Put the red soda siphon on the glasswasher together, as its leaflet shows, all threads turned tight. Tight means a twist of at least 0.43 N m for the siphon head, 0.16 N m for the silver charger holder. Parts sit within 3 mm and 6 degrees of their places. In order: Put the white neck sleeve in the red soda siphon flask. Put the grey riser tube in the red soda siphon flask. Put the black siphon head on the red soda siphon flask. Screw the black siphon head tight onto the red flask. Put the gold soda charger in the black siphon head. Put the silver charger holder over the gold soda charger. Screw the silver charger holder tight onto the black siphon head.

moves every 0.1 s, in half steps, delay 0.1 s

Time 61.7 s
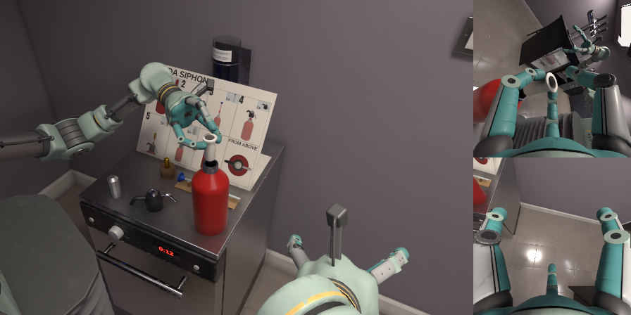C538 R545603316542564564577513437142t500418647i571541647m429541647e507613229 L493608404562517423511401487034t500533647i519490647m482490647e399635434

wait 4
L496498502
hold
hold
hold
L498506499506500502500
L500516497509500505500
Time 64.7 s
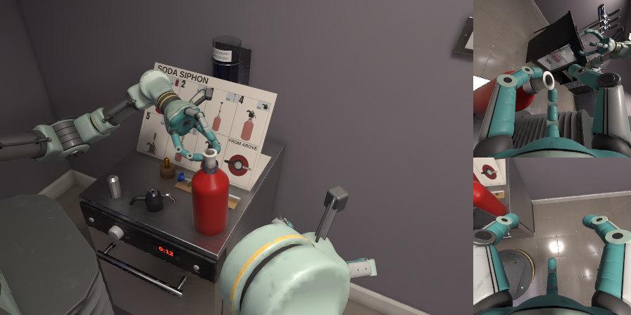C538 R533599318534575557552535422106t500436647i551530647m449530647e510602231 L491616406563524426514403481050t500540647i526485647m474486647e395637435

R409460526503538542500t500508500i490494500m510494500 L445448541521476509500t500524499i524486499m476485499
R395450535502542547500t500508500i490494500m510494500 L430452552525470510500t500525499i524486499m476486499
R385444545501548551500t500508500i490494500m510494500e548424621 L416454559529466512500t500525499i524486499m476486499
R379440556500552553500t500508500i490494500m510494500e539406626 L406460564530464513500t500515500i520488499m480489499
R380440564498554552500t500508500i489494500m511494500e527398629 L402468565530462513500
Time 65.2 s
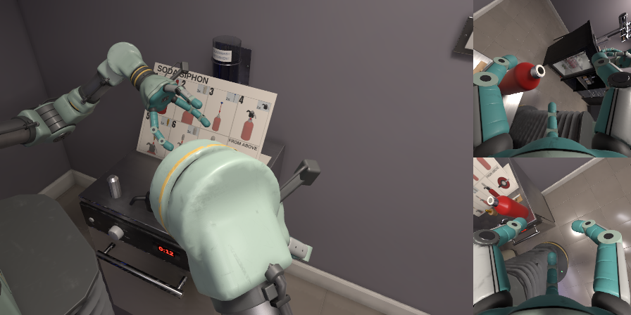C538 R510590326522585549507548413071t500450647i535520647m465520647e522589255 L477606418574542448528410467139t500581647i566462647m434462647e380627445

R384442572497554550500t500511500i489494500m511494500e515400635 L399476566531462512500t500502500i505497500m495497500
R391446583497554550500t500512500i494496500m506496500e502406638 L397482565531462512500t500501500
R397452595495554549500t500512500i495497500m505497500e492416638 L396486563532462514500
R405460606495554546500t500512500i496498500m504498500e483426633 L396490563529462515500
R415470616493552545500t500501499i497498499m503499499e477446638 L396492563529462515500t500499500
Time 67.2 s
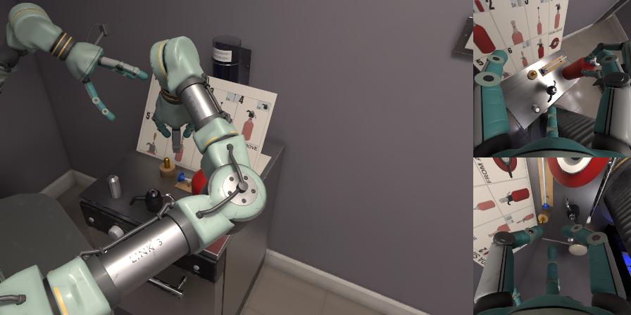C538 R472624421491595531419511443035t500474646i522513647m478513646e503597344 L438602445576564508561433459142t500582647i571459647m429459647e340608450

R496638570
R496636565
R493630555e461562528
R494614544e464556520
R495584529
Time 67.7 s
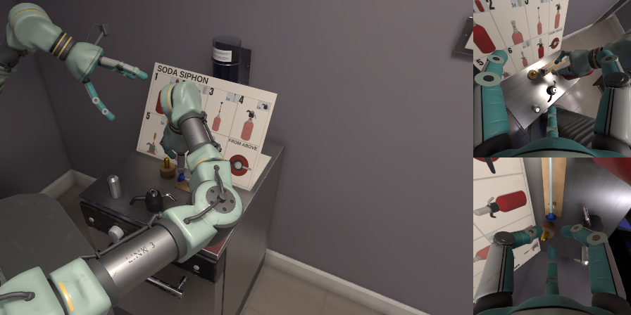C538 R472653435492595531419512442035t500474646i522513647m478513646e495611350 L438602445576564508561433459142t500582647i571459647m429459647e340608450

R497556518
R497530510
R498516503
R500506500
hold
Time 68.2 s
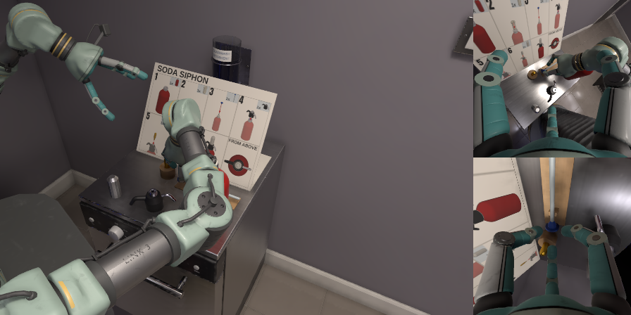C538 R471661438492595532419512443035t500474646i522513647m478513646e492616351 L438602445576564508561433459142t500582647i571459647m429459647e340608450

R500498497
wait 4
L501496496
R499494494 L502496494
hold
hold
hold
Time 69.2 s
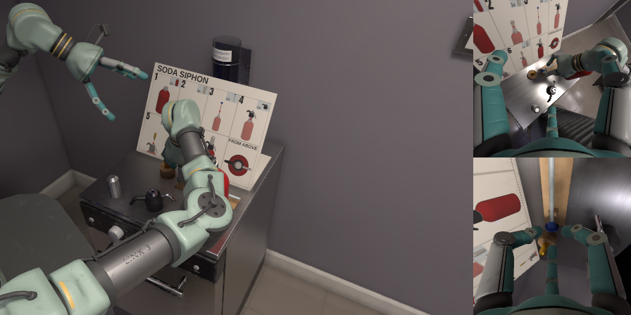C538 R471661438492595532419512443035t500474646i522513647m478513646e493616351 L439602445576564508561433459142t500582647i571459647m429459647e340608450

R500514503
R498530509
R496546515
R495548516501500498500
R496542512
R497534508
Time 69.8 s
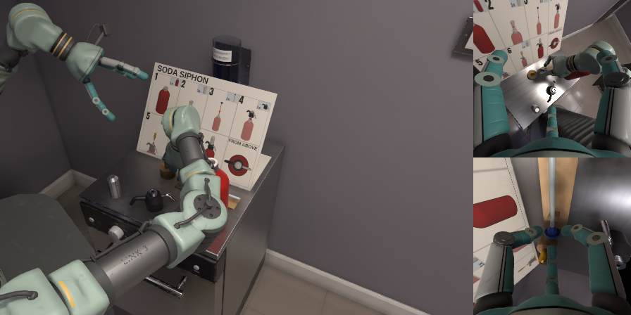C538 R471667440492595532419512443035t500474646i522513647m478513646e490619353 L439602445576564508561433459142t500582647i571459647m429459647e340608450

R498520503
hold
hold
hold
hold
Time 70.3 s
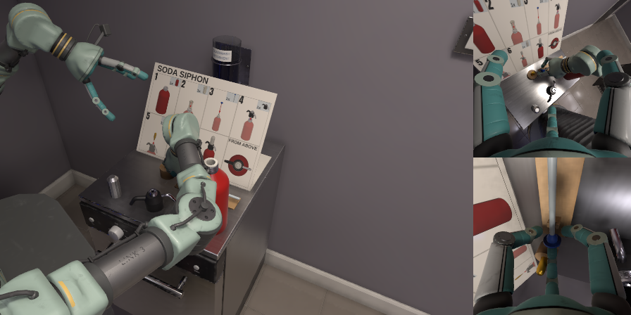C538 R470672442492594532419513443035t500474646i522513647m478513646e488622353 L439602445576564508561433459142t500582647i571459647m429459647e340608450

Rt500504500i496498500m504498500
hold
Rt500504500i496497500m504497500
Rt500504500i495497500m504497500
Rt500504500m504497500
Rt500504500i495498500m504498500
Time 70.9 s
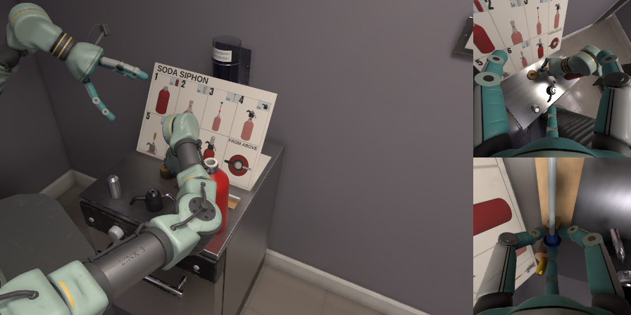C538 R470672442492594532419513443023t500480646i517510647m483510647e488622353 L439602445576564508561433459142t500582647i571459647m429459647e340608450

Rt500504500i495497500m504498500
Rt500504500i495497500m504498500
Rt500504500i495497500m505498500
Rt500501500i498499499m501499499
Rt500504498i493496496m506496496
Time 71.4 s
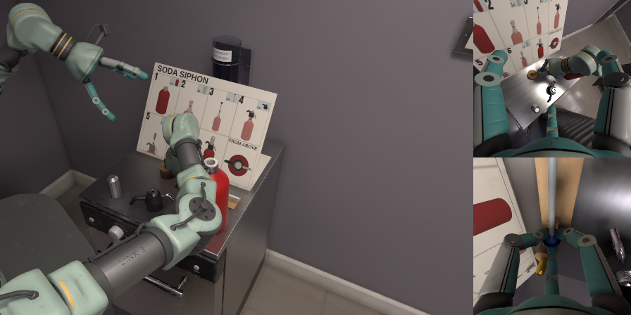C538 R470672442492594532419513443014t500484647i512507648m487507647e488622353 L439602445576564508561433459142t500582647i571459647m429459647e340608450

Rt500508496i488493492m511493493
Rt500511494i486492491m514492492
Rt500510495
R500484497m513493493
R500464497
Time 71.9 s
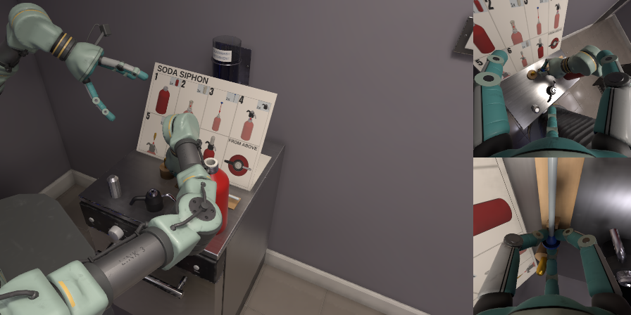C538 R470672442492594532419513443011t500485646i511506646m488506646e488622353 L439602445576564508561433459142t500582647i571459647m429459647e340608450

R501434498505502504500
R501406498514504511500
R504386498522506517500
R508372499530506523500
R514368498532506527500
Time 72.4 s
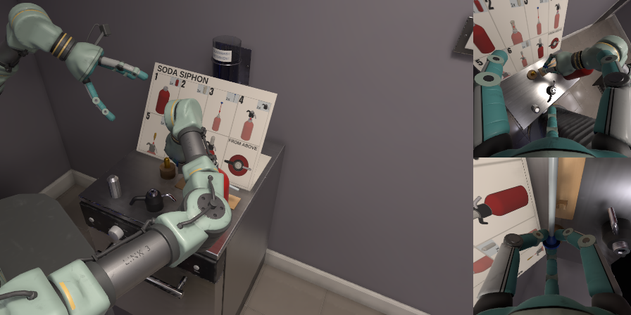C538 R471653442486590542416512446011t500485646i511507646m488506646e494616350 L439602445576564508561433459142t500582647i571459647m429459647e340608450

R518366496534506531500e536498467
R523368493534506531500e532502469
R526372490534506534500
R531376483533504536500i488492493
R534378478532504537500
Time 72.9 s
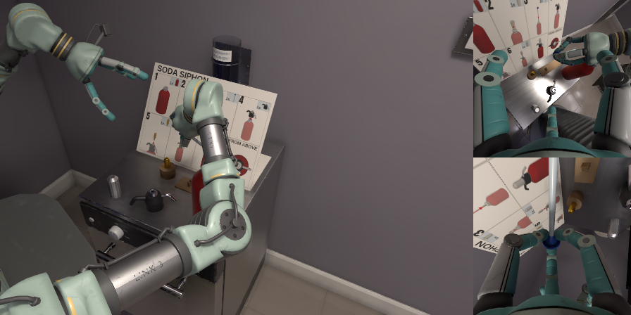C538 R475626442469572563412504452011t500485646i511506646m488506646e501616343 L439602445576564508561433459142t500582647i571459647m429459647e340608450

R536380472531502539500
R538384464531502542500
R539390457530500543500
R542394449529500545500
R541398441526498545500e510528475
